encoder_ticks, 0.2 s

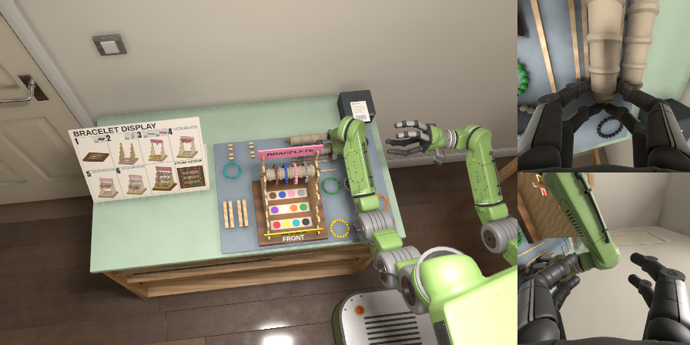R joints -8 5 39 72 111 -92 -35, 557 114 294, 12 99 0, 2 0 100, 78, tips 19 -47 147, 18 47 147, -18 47 147, -18 -47 147. L joints 5 27 19 65 41 -117 -146, 670 243 52, 27 0 -96, 96 0 27, 30, tips 19 22 146, 18 -24 146, -18 -10 143, -18 10 143. Torso joints 674. Base. Camera -45 622 1474, 41 -6 -91, -12 -99 1
1958,2106,2492,2862,3308,1002,1648,78,19,-47,147,18,47,147,-18,47,147,-18,-47,147,2106,2359,2259,2792,2512,716,391,30,19,22,146,18,-24,146,-18,-10,143,-18,10,143,674,0,0,2048

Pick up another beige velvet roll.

1958,2106,2492,2862,3308,1002,1648,78,19,-47,147,18,47,147,-18,47,147,-18,-47,147,2101,2366,2293,2785,2548,651,450,15,19,0,137,18,8,132,-18,8,133,-18,-9,133,674,0,0,2048
